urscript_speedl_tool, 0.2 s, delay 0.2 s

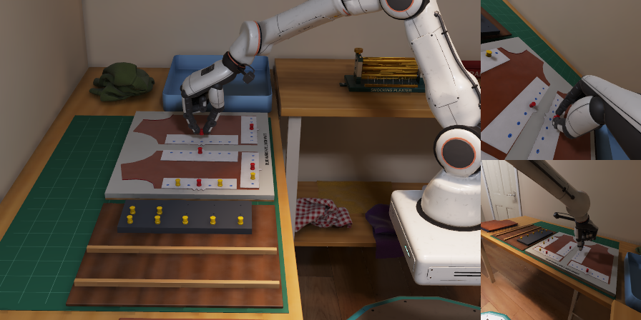R -99 722 1605, -4 99 12, -100 -4 0, 0, tips 22 52 176, 23 79 178, 9 65 89, -14 61 79, -31 59 72. Base. Camera 785, 0 46 89, 100 -1 0

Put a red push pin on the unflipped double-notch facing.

speedl(in_tool([0.006, 0.001, 0.000, 0.00, 0.00, 0.00]), a=5)
rq_move(255)
set_thumb([0.000, 0.000, 0.000])
set_index([0.000, 0.000, 0.000])
set_middle([0.000, 0.000, 0.000])
set_ring([0.000, 0.000, 0.000])
set_little([0.000, 0.000, 0.000])
set_base([0.000, 0.000, 0.00])
